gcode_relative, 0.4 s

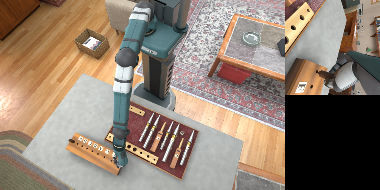R 738 284 121, 48 -34 -81, 37 91 -16, 7, tips 16 31 124, 16 62 125, 6 44 66. Base. Camera 693 504 1154, -33 -31 -89, -60 80 -5

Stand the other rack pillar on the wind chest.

G91 G1 X0.6 Y1.1 Z-0.7 A0.0 B0.0 C0.0 S0.0
